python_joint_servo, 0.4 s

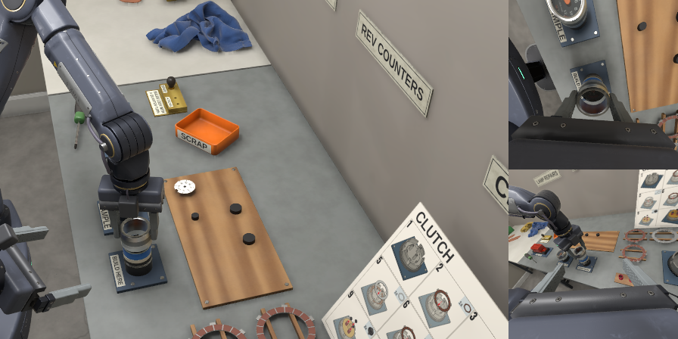R joints 11 -44 -10 142 37 52 112, 275 -190 248, 68 56 -48, 51 -83 -24, 110. L joints -15 34 25 104 146 -62 137, 389 13 96, 1 0 -100, 98 -21 1, 58. Torso joints 490. Camera 400 -949 1044, 16 75 -64, 98 -18 4
right.servo_j([0.194, -0.776, -0.177, 2.472, 0.645, 0.903, 1.947])
right.gripper.move(0.110)
left.servo_j([-0.267, 0.598, 0.441, 1.815, 2.547, -1.088, 2.391])
left.gripper.move(0.058)
torso.move(0.490)

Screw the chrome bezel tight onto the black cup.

left.servo_j([-0.278, 0.606, 0.418, 1.827, 2.545, -1.063, 2.460])
left.gripper.move(0.055)
